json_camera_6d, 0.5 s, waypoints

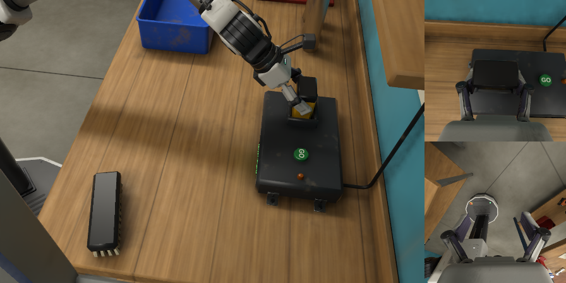R -632 183 394, -1 62 79, -81 46 -37, 96. L 210 -101 878, 70 52 49, -14 78 -61, 67. Camera 726, 1 -62 -78
{"right": {"position": [-0.632, 0.183, 0.394], "rotation": [0.592, 0.636, -0.494, -0.806, 0.460, -0.373], "gripper": 0.096}, "left": {"position": [0.210, -0.101, 0.878], "rotation": [0.702, -0.358, -0.616, -0.144, 0.776, -0.614], "gripper": 0.067}}

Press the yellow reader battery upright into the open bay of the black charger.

{"right": {"position": [-0.631, 0.183, 0.394], "rotation": [0.592, 0.636, -0.495, -0.806, 0.461, -0.373], "gripper": 0.096}, "left": {"position": [0.210, -0.098, 0.882], "rotation": [0.703, -0.357, -0.615, -0.144, 0.776, -0.614], "gripper": 0.096}}
